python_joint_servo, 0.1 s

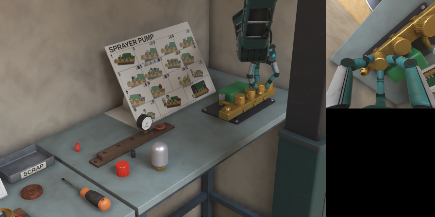R joints 46 23 78 -40 -111 -81, 312 -336 87, 0 0 -100, 92 39 0, 32, tips 0 -25 152, 20 12 152, -22 13 152. Torso joints 811. Base. Camera -556 896 707, 68 -59 -44, -67 -74 -3
arm.servo_j([0.804, 0.397, 1.357, -0.702, -1.944, -1.406])
arm.gripper.move(0.032)
arm.move_thumb(0.000, -0.025, 0.152)
arm.move_index(0.020, 0.012, 0.152)
arm.move_middle(-0.022, 0.013, 0.152)
torso.move(0.811)
base.move(0.000, 0.000, 0.000)

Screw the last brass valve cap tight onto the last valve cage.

arm.servo_j([0.805, 0.396, 1.362, -0.705, -1.938, -1.419])
arm.gripper.move(0.019)
arm.move_thumb(0.000, -0.025, 0.151)
arm.move_index(0.020, 0.011, 0.151)
arm.move_middle(-0.021, 0.012, 0.151)
